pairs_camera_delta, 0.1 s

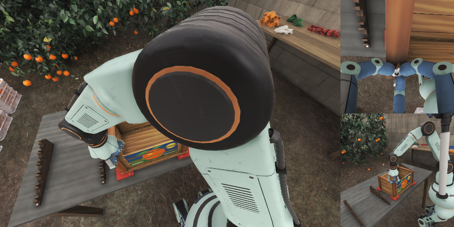R -231 178 545, 0 62 78, 99 12 -9, 9, tips 0 -13 133, 11 6 132, -8 10 133. Base. Head -18 52. Camera 721, 0 -62 -79

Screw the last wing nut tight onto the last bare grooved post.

position x=-1 y=+0 z=+0 rotation rx=+0.0 ry=-0.2 rz=-0.2 grip=+7 thumb thumb_x=+0 thumb_y=-5 thumb_z=+0 index index_x=+4 index_y=+2 index_z=+0 middle middle_x=-4 middle_y=+2 middle_z=+0 | base forward=+0 left=+0 turn_left=+0.0 | head pan=+0.1 tilt=+0.0
